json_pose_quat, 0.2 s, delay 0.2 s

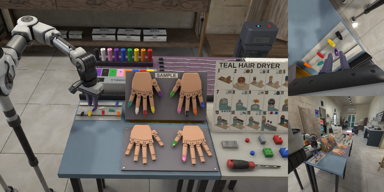R 526 173 903, 1 0 -100, -92 40 0, 22. Base. Camera 823 -661 1665, -6 77 -64, 100 9 2
{"arm": {"position": [0.526, 0.173, 0.903], "rotation": [0.003, -0.549, 0.836, 0.000], "gripper": 0.022}, "base": [0.000, 0.000, 0.000]}

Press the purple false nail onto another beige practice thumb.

{"arm": {"position": [0.527, 0.174, 0.897], "rotation": [0.003, -0.548, 0.837, 0.000]}}
